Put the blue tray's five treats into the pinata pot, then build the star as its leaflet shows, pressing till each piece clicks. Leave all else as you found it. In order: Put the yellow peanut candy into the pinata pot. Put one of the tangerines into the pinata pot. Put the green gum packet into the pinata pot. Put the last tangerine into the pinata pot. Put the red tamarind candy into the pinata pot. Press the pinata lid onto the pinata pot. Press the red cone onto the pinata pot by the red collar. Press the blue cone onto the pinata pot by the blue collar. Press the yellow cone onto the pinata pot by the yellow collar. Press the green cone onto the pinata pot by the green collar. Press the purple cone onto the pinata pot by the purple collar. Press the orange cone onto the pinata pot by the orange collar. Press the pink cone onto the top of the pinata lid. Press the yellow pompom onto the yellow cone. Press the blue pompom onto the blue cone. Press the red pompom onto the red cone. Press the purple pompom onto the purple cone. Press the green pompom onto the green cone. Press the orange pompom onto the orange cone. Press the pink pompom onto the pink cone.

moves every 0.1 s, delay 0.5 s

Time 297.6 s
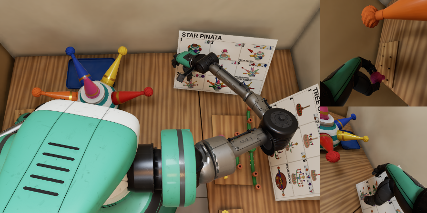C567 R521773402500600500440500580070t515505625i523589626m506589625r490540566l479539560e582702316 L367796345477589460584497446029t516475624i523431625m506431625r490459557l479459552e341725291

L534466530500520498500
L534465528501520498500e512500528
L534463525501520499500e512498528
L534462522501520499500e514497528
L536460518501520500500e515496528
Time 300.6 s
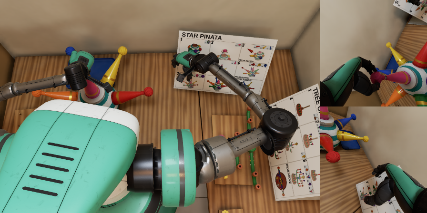C567 R521773402500600500440500580070t515505625i523589626m506589625r490540566l479539560e582702316 L429738382460591513474502403029t515475624i523431625m506431625r490457556l478458551e360710337

L500508500
L500511500
L500511499
L499511500
L499510500
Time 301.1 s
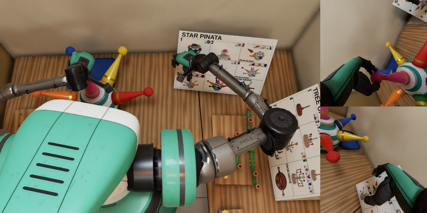C567 R521773402500600500440500580070t515505625i523589626m506589625r490540566l479539560e582702316 L429739382460591513474502403029t515475624i523431625m506431625r490457556l478458551e360711337

Lt506470490m501515495
hold
L499508500
L499504500
L499500501t504477493i499511497m500512496
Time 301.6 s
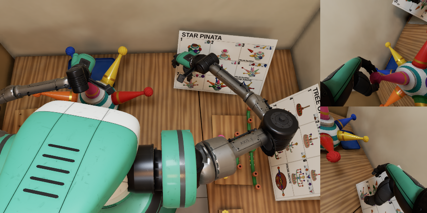C567 R521773401500600500440500580070t515505625i523589626m506589625r490540566l479539560e582702316 L430741382460591514475504403029t512475624i523432625m505431625r490457556l478458551e360712336

L499499501t501492498i500504499m500504499
L499498500t499500500i499500500m499500500
Lt499501500i499499500m500499500
L500498500t499501500i499498500m500498500
Lt499501500i500498500m500498500
L500497500t499502500i500497500m500497500
L499488500t501505500i500495500m500495500r500502504l500501501
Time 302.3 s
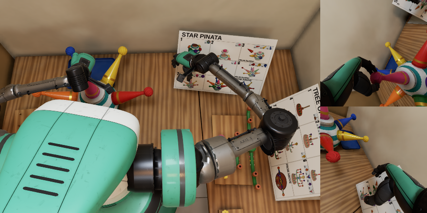C567 R521773402500600500440500580070t515505625i523589626m506589625r490540566l479539560e582702316 L430740382460591513474502403030t513476624i524432625m506431625r490457556l478458551e360712337

L498478501t502503500i500497500m500498500l501503503
L494473503t502505500i500495500m500495500r500501503l501502505
L490475504499500500500t502502500i500498500m500498500r501502503l500501503
L487480506t501506500i500494500m500494500r501502503l500500502
L487485506499500500500t501502500i500498500m500498500r500501503l500500502
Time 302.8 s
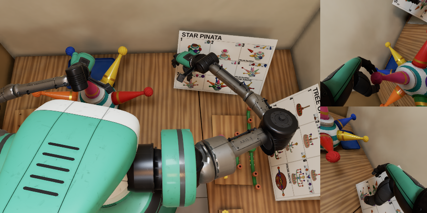C567 R521773402500600500440500580070t515505625i523589626m506589625r490540566l479539560e582702316 L430740382460591513474502403036t512479624i523428625m506427625r490457556l478458551e360711337

L487489507t500506500i500493500m500494500
L486489507t500502500i500498500m500498500r500500502l501500502e491490494
L484488508t500507500i500493500m500494500r500500502
L481487509499501500500t500502500i500498500m500498500l500500502
L474483513500501500500t500506500i500494500m500494500r500499501
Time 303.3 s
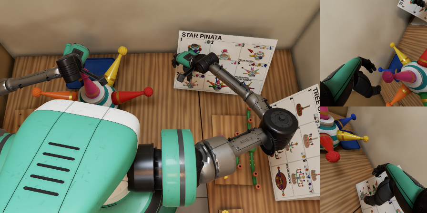C567 R521773402500600500440500580070t515505625i523589626m506589625r490540566l479539560e582702316 L426728384460591512474502403048t515485624i523422625m506421625r491461562l478461555e358707337

L467481515l500500501
L466481516501499500500
L470484514
L477487510501499499500
L485491507
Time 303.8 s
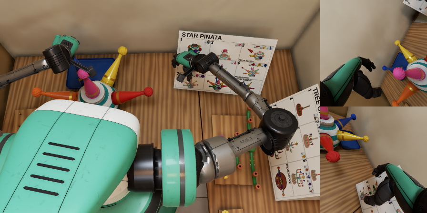C567 R521773402500600500440500580070t515505625i523589626m506589625r490540566l479539560e582702316 L418723388460591512473501404062t515492624i523414625m506414625r490461565l479461558e353703333

L493495503501500500500
L497499501
L499500500
L500500500
hold
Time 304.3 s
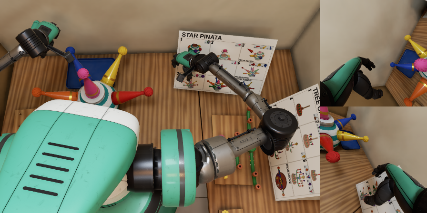C567 R521773402500600500440500580070t515505625i523589626m506589625r490540566l479539560e582702316 L403714395460591512474501403070t515496624i523410625m506410625r490460566l479461559e347699326

hold
hold
hold
hold
hold
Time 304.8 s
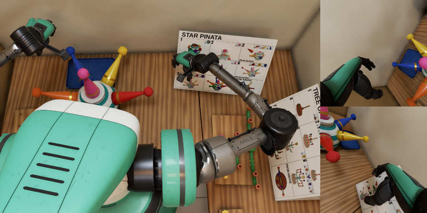C567 R521773402500600500440500580070t515505625i523589626m506589625r490540566l479539560e582702316 L401713396460591513474502403070t515496624i523410625m506410625r490460566l479461559e346699325

hold
hold
hold
hold
hold
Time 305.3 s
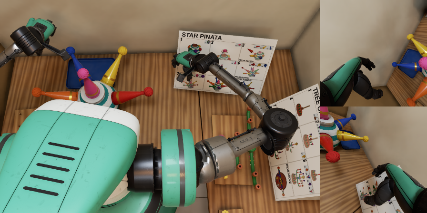C567 R521773402500600500440500580070t515505625i523589626m506589625r490540566l479539560e582702316 L401713396460591513474502403070t515496624i523410625m506410625r490460566l479461559e346699325

done
